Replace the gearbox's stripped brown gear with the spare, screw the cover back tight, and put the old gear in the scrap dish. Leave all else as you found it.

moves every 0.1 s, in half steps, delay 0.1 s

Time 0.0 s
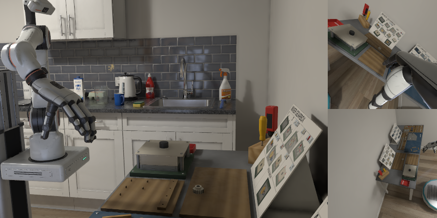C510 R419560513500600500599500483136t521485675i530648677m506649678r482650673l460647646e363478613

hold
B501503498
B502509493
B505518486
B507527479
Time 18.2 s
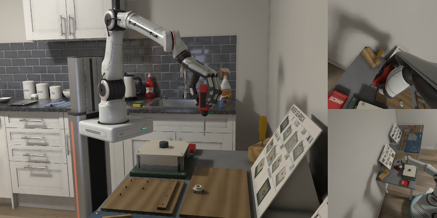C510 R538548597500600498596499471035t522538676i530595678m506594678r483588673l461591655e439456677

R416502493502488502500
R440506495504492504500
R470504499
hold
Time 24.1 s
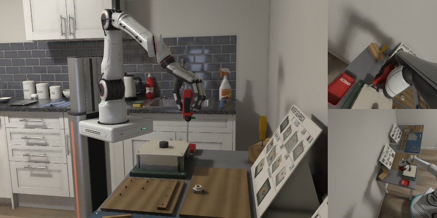C510 R523553597499600499598501480035t522539676i530595678m506595678r483588673l461591655e434455680

R409486522500500498500
R405494522500500498500
R403496521
R403496521500500500500
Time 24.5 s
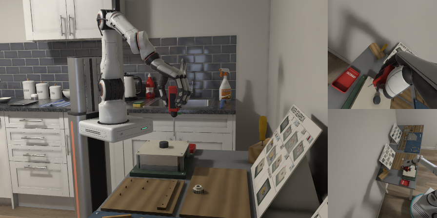C510 R506549600502600498598498480035t522539676i530595678m506595678r483588673l461591655e426454691

R407498522
R413500521502500502500
R434502515502500502500
R455504509
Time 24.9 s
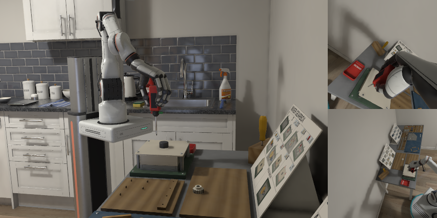C510 R486549605503600497598496479035t522539676i530595678m506595678r483588673l461591655e423455703

R477504506
hold
R500498500502498502500
hold
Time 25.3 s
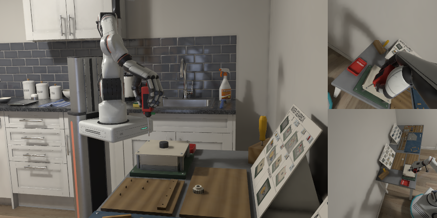C510 R480550606503600498598497479035t522539676i530595678m506595678r483588673l461591655e424456706

hold
hold
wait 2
R498506500
R496514498
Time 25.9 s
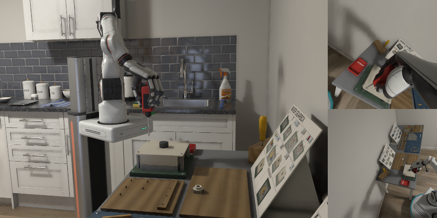C510 R480549606502600498598497480035t522539676i530595678m506595678r483588673l461591655e424455705

R496518498
R498516500
R498516500
R498514500
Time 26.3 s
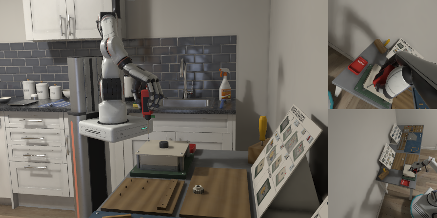C510 R479553605502600498598497480035t522539676i530595678m506595678r483588673l461591655e424455703

R500516500
R500522502
R498522502
hold
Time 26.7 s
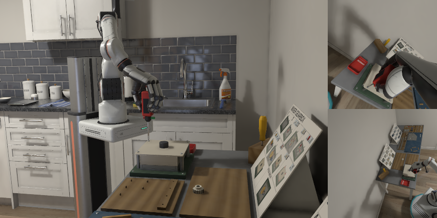C510 R480555605503600498598497480035t522539676i530596678m506595678r483588673l461591655e424455703

R498522502
hold
hold
hold
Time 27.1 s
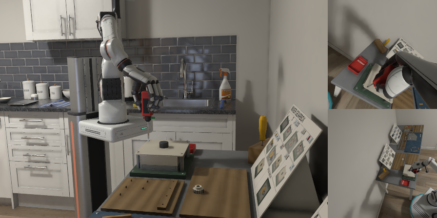C510 R479555605503600498598497480035t522539676i530596678m506595678r483588673l461591655e424455703

R500520502
R500518502
R498518502
R498518502
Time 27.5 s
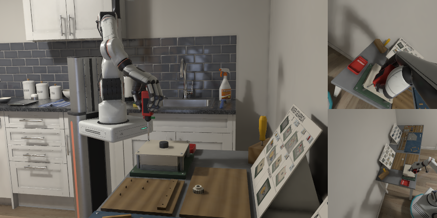C510 R479554605503600498598497480035t522539676i530596678m506595678r483588673l461591655e424455703

hold
hold
hold
R500518502
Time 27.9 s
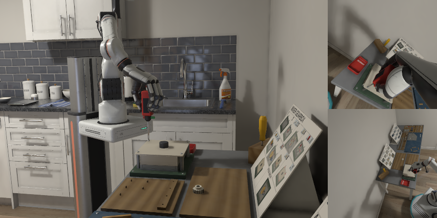C510 R479554605503600498598497480035t522539676i530595678m506595678r483588673l461591655e424455703

hold
hold
hold
hold
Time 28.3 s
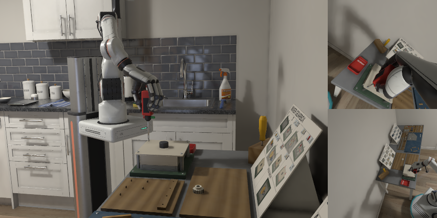C510 R479554605503600498598497480035t522539676i530596678m506595678r483588673l461591655e424455703

R498518502
hold
hold
hold
